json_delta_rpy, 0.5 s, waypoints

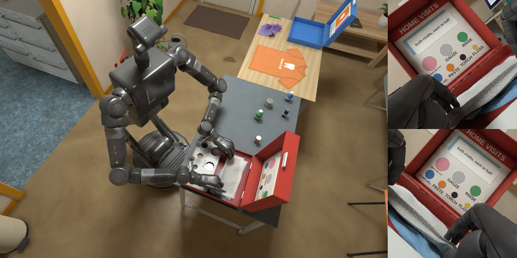R 576 -96 810, 46 27 -84, 73 42 53, 5, tips 15 31 124, 21 51 126, 4 52 126, -12 47 122, -28 90 109. L 528 76 813, 55 2 -84, -84 -3 -55, 2, tips 15 -39 124, 21 -58 126, 4 -54 126, -13 -49 121, -27 -51 110. Base. Camera 657 -475 1949, -30 43 -85, 78 62 3

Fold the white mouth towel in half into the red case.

{"right": {"position": {"x": 0.4, "y": 0.4, "z": -0.3}, "rotation": {"roll": 0.1, "pitch": 0.1, "yaw": 0.0}, "grip": 0.01, "thumb": {"thumb_x": 0.5, "thumb_y": 8.9, "thumb_z": -2.3}, "index": {"index_x": -0.5, "index_y": -7.5, "index_z": -2.6}, "middle": {"middle_x": 0.6, "middle_y": -3.8, "middle_z": -2.2}, "ring": {"ring_x": 0.0, "ring_y": -0.1, "ring_z": 0.0}, "little": {"little_x": 0.2, "little_y": 0.1, "little_z": 0.1}}, "left": {"position": {"x": 8.2, "y": 2.4, "z": 11.5}, "rotation": {"roll": 0.1, "pitch": 1.5, "yaw": 0.5}, "grip": 0.00, "thumb": {"thumb_x": 1.0, "thumb_y": -10.1, "thumb_z": -3.3}, "index": {"index_x": -0.4, "index_y": 4.9, "index_z": -1.6}, "middle": {"middle_x": 0.6, "middle_y": 5.3, "middle_z": -2.7}, "ring": {"ring_x": 0.0, "ring_y": 0.1, "ring_z": 0.0}, "little": {"little_x": 0.1, "little_y": 0.0, "little_z": 0.0}}, "base": {"forward": -0.1, "left": 0.0, "turn_left": 0.0}}
